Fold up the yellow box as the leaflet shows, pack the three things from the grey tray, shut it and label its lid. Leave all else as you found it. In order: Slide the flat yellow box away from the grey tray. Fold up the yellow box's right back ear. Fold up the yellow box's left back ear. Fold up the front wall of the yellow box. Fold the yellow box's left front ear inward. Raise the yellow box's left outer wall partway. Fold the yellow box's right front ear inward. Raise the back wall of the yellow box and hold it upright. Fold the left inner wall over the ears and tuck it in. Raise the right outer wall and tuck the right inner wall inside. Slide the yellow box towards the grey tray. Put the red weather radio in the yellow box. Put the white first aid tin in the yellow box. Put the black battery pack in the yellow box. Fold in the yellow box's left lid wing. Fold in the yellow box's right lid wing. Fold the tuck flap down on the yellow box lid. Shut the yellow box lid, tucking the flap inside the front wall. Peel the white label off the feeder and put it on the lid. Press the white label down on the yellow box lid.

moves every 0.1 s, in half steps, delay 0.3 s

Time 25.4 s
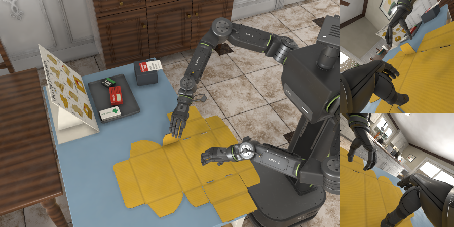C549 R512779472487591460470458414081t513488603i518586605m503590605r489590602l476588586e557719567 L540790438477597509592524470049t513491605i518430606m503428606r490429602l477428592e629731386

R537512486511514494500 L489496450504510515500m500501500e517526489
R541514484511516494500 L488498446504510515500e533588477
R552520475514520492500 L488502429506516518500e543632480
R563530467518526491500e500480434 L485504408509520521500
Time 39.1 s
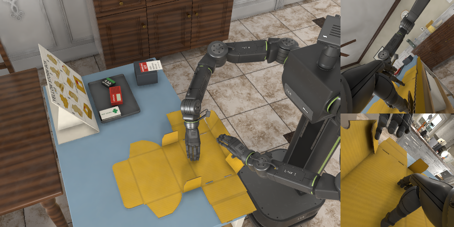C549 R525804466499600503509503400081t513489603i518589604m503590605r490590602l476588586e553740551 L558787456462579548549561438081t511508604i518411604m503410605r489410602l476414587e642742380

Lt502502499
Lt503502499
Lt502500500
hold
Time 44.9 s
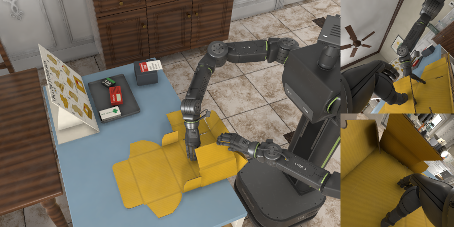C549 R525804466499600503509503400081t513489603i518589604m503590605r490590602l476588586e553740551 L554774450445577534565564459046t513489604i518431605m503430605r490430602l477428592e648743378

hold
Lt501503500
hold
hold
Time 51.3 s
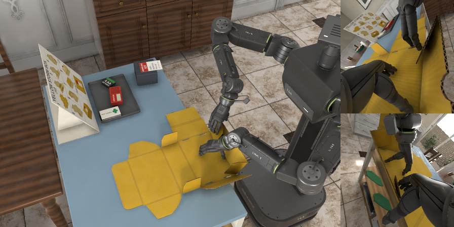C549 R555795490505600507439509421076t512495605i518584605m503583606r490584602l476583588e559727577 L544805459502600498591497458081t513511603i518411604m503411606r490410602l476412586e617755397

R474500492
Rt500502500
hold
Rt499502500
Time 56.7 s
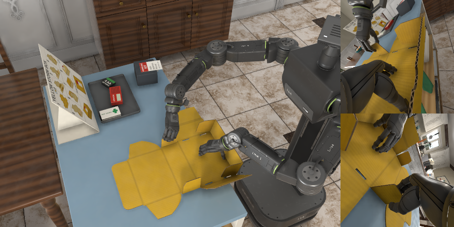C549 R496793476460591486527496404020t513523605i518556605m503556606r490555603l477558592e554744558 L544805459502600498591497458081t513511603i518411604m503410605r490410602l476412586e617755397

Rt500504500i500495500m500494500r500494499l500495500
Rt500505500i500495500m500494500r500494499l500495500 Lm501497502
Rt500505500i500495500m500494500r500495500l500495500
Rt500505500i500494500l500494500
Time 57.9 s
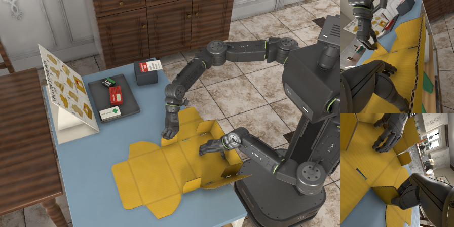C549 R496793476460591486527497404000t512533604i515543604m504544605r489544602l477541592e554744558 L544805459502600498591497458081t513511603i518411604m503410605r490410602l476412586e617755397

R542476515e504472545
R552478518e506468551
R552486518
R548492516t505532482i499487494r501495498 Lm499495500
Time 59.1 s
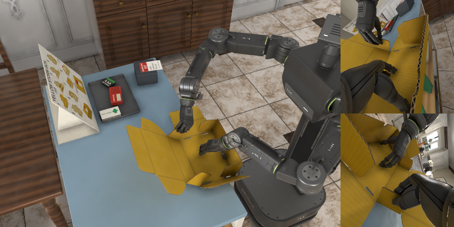C549 R512790482459590485527496404000t509533604i516543604m505543605r489544602l476541592e557737573 L545805459502600498591497458081t513511603i518411604m506411605r490410602l476412586e617754397

R528548514l508499499e504506512 Lm495494501
R519544511t507531482i499485492r501496499l506499500 Lm495495501
hold
Lm495496500
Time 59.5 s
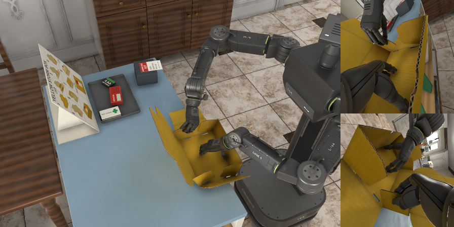C549 R518792483458589484527496404000t510533604i518543605m505543605r489543602l471540591e558737577 L545805459502600498590497458081t513511603i518411604m505410605r490410602l476412586e617754397

hold
Lm495497500
hold
L497496492
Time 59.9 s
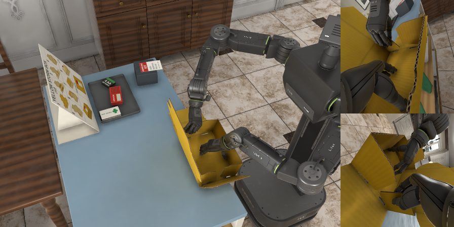C549 R521795484458590485528496404000t510533604i517543605m505543605r490543602l474543593e559737578 L545805459502600498590497457081t513511603i518411604m504409605r490410602l476412586e617755397

L499452488
L504408482499498493500m495499501e502442483
L514374479500498497500m501503500
L529370465501494504500m502504500
Rl501498499 L536376449503490510500m502504500
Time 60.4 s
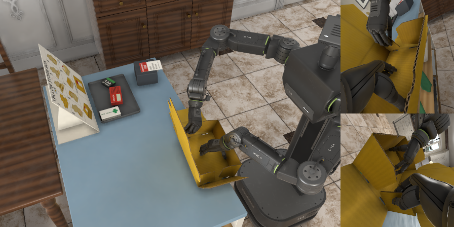C549 R520795484459590485527496404000t510533604i517543605m505543605r490543602l475542593e558737578 L545803459504600497590495458081t512510603i518411604m500406605r490410602l476412586e617754397

L545390430504486515500m503502500
L552404414506484518500m502501500
L558422402507480522500
L562440391510478525500
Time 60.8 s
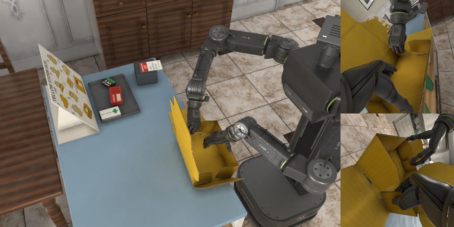C549 R520796484460590485527496404000t510534604i517544605m505543605r490543602l476542593e558737578 L548782453503600498592497460081t512510603i518411604m501409605r489410602l476412586e621743391

Rl500498499 L563456383509476528500
L565468379509476528500e661492456
L563482375506478528500
L560494375506480528500
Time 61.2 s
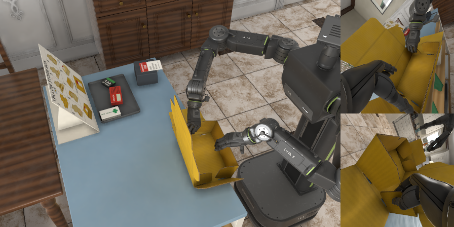C549 R520796484460590485527496404000t510534604i517544605m505543605r490543602l475542592e558737578 L558767435488599502595513473081t512510603i518411604m503410605r489410602l476412586e645739378

L553516378505482526500
L545544385506486524500
L531576413502490519500
L516604455501494512500
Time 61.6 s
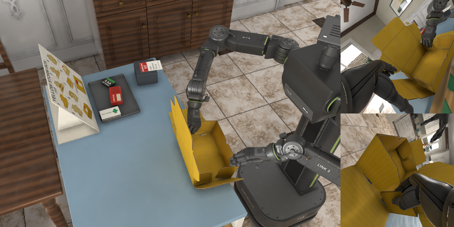C549 R520796484460590485527496404000t510534604i517544605m505543605r490543602l475542592e558737578 L567764417472596504595528484081t512510603i518411604m503410605r489410602l476412586e666738375

L504600492
Ri499483491l499499500 L501566507
hold
L501506504498500501500
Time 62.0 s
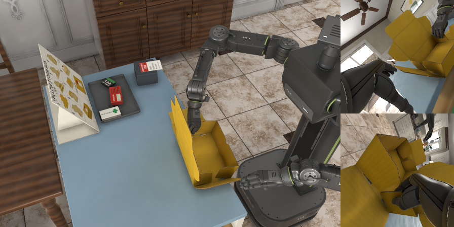C549 R520796484460590485527496404000t510534604i517544605m505543605r490543602l475542592e558737578 L573774401460592504591540492081t512510603i518411604m503410605r489410602l476412586e683739377

hold
hold
hold
hold
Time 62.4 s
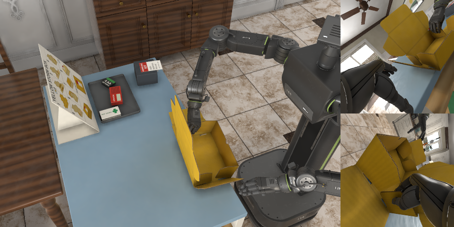C549 R520796484460590485527496404000t510534604i517544605m505543605r490543602l475542592e558737578 L573782401460591504591540492081t512510603i518411604m503410605r489410602l476412586e683740376

hold
hold
L500498503
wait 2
L468504517500514500500
L439506532500524500500
L435496553500528500500
L455482565500520500500
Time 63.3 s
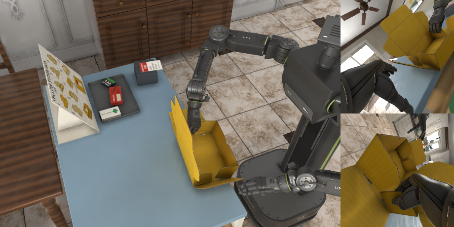C549 R520796484460590485527496404000t510534604i517544605m505543605r490543602l475542592e558737578 L573782402459591504591541492081t512510603i518411604m503410605r489410602l476412586e683740376

L478468576500516500500
L486466579500510500500e459502499
L490478579500502500500e456504501
L492492577500494500500
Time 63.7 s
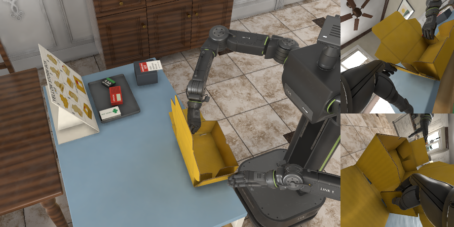C549 R520796484460590485527496404000t510534604i517544605m505543605r490543602l475542592e558737578 L563781410461591510589541479081t512510603i518411604m503410605r489410602l476412586e672743375

L496504576500486500500
L495506575501484502500i501499500
L493512569
L491520563500494503500
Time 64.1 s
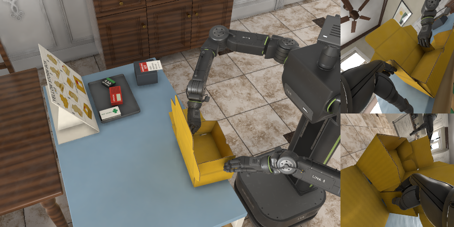C549 R520796484460590485527496404000t510534604i517544605m505543605r490543602l475542592e558737578 L562778423461592510589540478081t512510603i517411604m503410605r489410602l476412586e665744375

L488526557500498503500
L488530553
L491534540i503498499
L494536528i503497499
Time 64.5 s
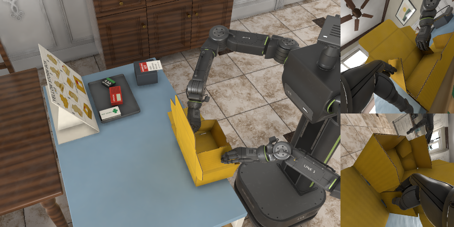C549 R520796484460590485527496404000t510534604i517544605m505543605r490543602l475542592e558737578 L560780434459591507590541485081t512510603i516412605m503410605r490410602l476412586e656750377

Rt506530483m499490495l498499500 L495538516499502498500
L496538511499502496500i503497499
L498528507
L498518504
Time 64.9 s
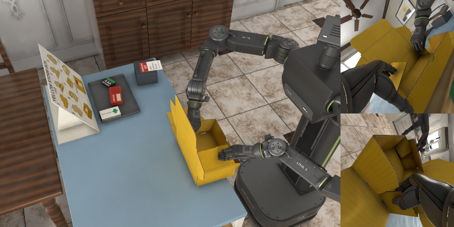C549 R520796484460590485527496404000t510534604i517544605m505543605r490543602l475542592e558737578 L559786440458591507589542485081t512511603i517412604m503410605r490410602l476412586e651755379

hold
hold
hold
L499504508499496498500t500495501i499505501m501507500r500505500l500504502
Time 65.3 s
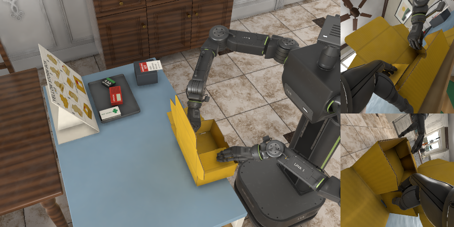C549 R520796484460590485527496404000t510534604i517544605m505543605r490543602l474543593e558737578 L558789441459591507590541485081t512511603i519410604m503410605r490410602l476412586e650758380

L498504514500492500500t500489501i499511501m501512500r500511500l500508504
L499502518500488500500t500490503i499506502m500506501r500506500l500505503
L500502520500488500500t500479502i500513502m500509501r500505500l500504502
L499504516500490503500t501468499i500520502m501512501
L500504510499496506500t502467496i500521501m501513500
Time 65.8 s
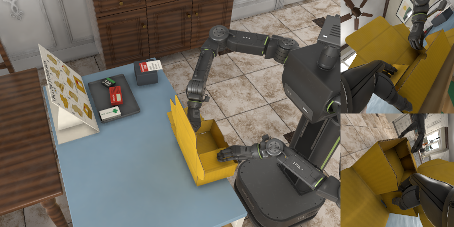C549 R520796484460590485527496404000t510534604i517544605m505543605r490543602l474543593e558737578 L558789442458591506590542488077t513503605i517414605m503413604r490418602l476417588e649759381

L498502504501500507500t502475495i500516500r500503500l500502501e500504503
Rt505530483l500498499 L497502500499502506500t502478490i500522495m500518498r500508500l500507502e502498499
R501508502 L496504495494510499500t501491495i500515496m500514499r500513500l500512502
Rl503497499 L498506491487518493500t500498498i500511497m500514499r500516500l500515501
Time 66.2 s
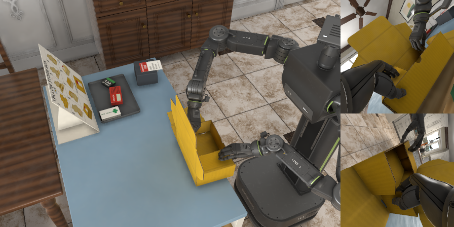C549 R520796484460590485527496404000t510534604i517544605m505543605r490543602l474543593e558737578 L557789444456589504589545492035t513476605i517431607m503426605r490420603l477420590e646762382

L499508486483526488500t499509503i500499500m500505500r500517500l500516500
L501510484481528485500t499509503i500497501l500512500
Rl501499499 L501508482482528483500t499508502r500507499
L501510484482530483500t499506501i500497501m500499500r500503499
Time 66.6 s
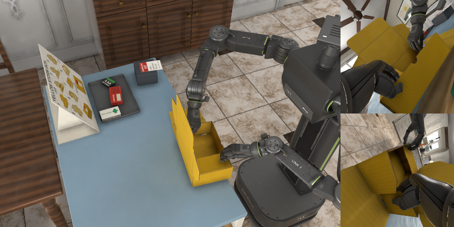C549 R520796484460590485527496404000t510534604i517544605m505543605r490542602l475541592e558738578 L557790444456590503589544485010t514465600i517447603m504439605r490436603l476434592e647760382

L498508484486532485500t499511502i500493502m500492502r500496499l500492500
L495508484489532486500t499513501i500490501m500492501r500491499l500489500
L496506485493528491500t500516501i500486500m500488500r499484500l499484500
L495504491t500517500i500484499m500486499r499484500l501486499
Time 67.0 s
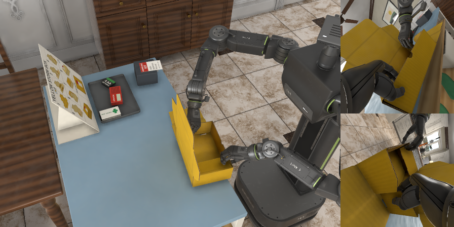C549 R520796485460590485527496404000t510534604i517544605m505543605r490542602l475542592e558738578 L557791441465594500588533465021t513475603i517443605m503441604r490441602l476444592e647754380

L499502496t500514500i500488500m500486500r500487500l501490498
Ri499482490l500499500 Lm500489500r500494500l501495498
Lm500493500l500497499
R501500502500500500500
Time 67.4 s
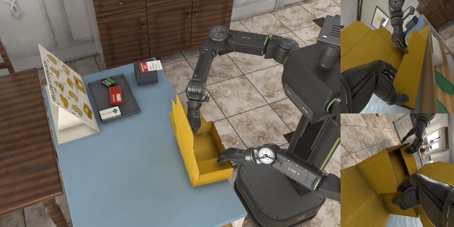C549 R520797484460590485527496404000t510534604i517544605m505543605r490542602l475541592e558738578 L557792439470595501583527451056t512494605i517426605m504425605r489424602l476425592e646749379

Lm499500500
Lm500504500
R503502500 Lr500501500
Li501500500m500504500
